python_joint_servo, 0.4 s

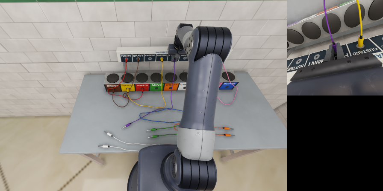R joints 5 53 54 2 60 -7, 691 -46 1012, 23 1 -97, -2 100 1, 12. Torso joints 557. Base. Head 0 55. Camera 11 153 1572, 58 0 -82, 0 -100 0
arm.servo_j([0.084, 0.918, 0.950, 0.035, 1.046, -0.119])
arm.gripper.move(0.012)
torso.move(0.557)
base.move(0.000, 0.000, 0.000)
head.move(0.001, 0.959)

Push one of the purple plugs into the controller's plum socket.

arm.servo_j([0.083, 0.937, 0.920, 0.039, 1.014, -0.120])
arm.gripper.move(0.000)
